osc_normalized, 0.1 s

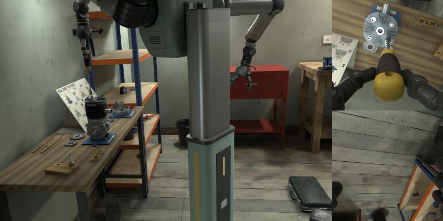R 94 -634 202, 26 5 -96, 62 76 21, 117, tips 0 -68 145, 23 67 147, 0 67 147, -23 67 147. L 546 109 466, 0 1 -100, -70 71 0, 25, tips 0 24 144, 23 -81 144, 0 -19 146, -23 -79 145. Base. Camera -784 1033 596, 64 -72 -27, -76 -65 -5

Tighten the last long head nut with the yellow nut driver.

[0.000, 0.000, 0.000, 0.000, 0.000, 0.000, -0.87, 0.000, 0.000, 0.000, 0.000, 0.000, 0.000, 0.000, 0.000, 0.000, 0.000, 0.000, 0.000, 0.004, 0.026, -0.001, 0.002, 0.003, 0.304, 0.83, 0.000, 0.000, 0.000, 0.000, 0.000, 0.000, 0.000, 0.000, 0.000, 0.000, 0.000, 0.000, 0.000, 0.000, 0.000]
